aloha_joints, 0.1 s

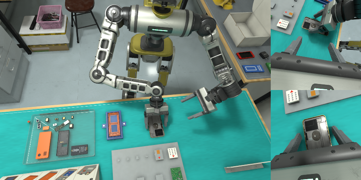R joints 59 14 -82 99 -156 82 72, 488 34 22, 61 12 -78, 20 -98 0, 92. L joints 26 37 -8 115 -100 93 -34, 429 166 135, 20 -67 -71, -96 -29 0, 80. Torso joints 367. Base. Camera 738 -104 840, -48 2 -88, -7 100 6
[0.452, 0.650, -0.148, 2.005, -1.737, 1.627, -0.591, 0.73, 1.036, 0.242, -1.430, 1.731, -2.714, 1.425, 1.249, 0.84, 0.367, 0.000, 0.000, 0.000]

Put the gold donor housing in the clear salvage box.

[0.449, 0.650, -0.148, 2.005, -1.738, 1.625, -0.594, 0.73, 1.030, 0.243, -1.440, 1.722, -2.721, 1.410, 1.254, 0.84, 0.368, 0.000, 0.000, 0.000]
